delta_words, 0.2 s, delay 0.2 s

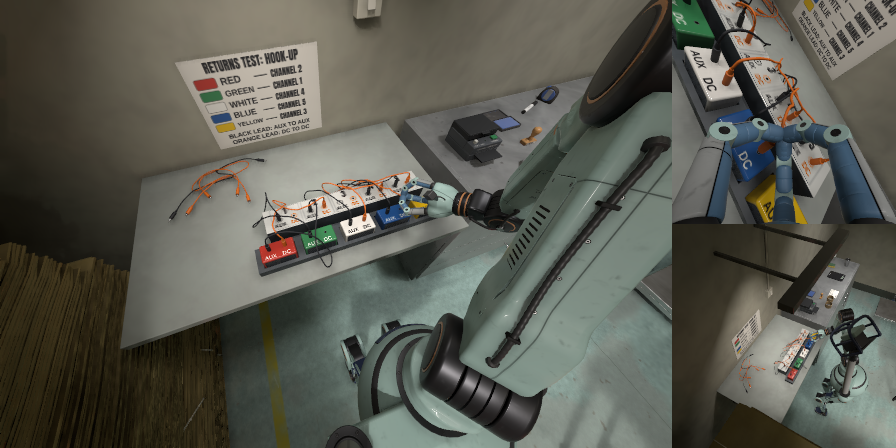R 194 510 421, -71 45 54, 52 -19 83, 0, tips 0 -9 133, 4 3 135, -7 4 134. Base. Camera 1503, 0 85 53, 100 0 0

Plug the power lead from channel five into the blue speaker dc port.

R left 1 down 18 away 8 tipaway 0 open 1t500510493i484490485m514492488 B500500500
